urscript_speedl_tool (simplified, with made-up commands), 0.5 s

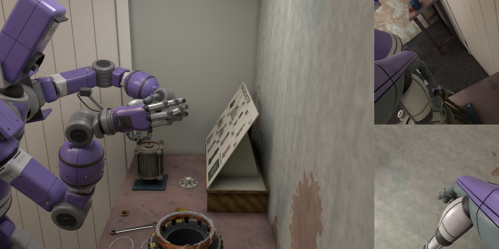R -49 257 861, 79 -18 59, 58 -10 -81, 96, tips 15 -12 123, 21 106 124, 4 106 125, -13 107 122. L -196 582 1360, 0 100 0, 100 0 2, 9, tips 17 -30 107, 18 -64 108, 7 -44 73, -10 -41 65. Base. Camera 747, 0 35 94, 100 0 0

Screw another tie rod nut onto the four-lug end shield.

right: speedl(in_tool([0.000, 0.000, 0.000, 0.00, 0.00, 0.00]), a=5)
right: rq_move(0)
right: set_thumb([0.000, 0.000, 0.000])
right: set_index([0.000, 0.000, 0.000])
right: set_middle([0.000, 0.000, 0.000])
right: set_ring([0.000, 0.000, 0.000])
left: speedl(in_tool([0.000, 0.007, -0.001, 0.00, -0.01, -1.92]), a=5)
left: rq_move(232)
left: set_thumb([0.000, 0.000, 0.000])
left: set_index([0.000, 0.000, 0.000])
left: set_middle([-0.002, 0.002, 0.001])
left: set_ring([0.000, 0.000, 0.002])
set_base([0.000, 0.000, 0.000])
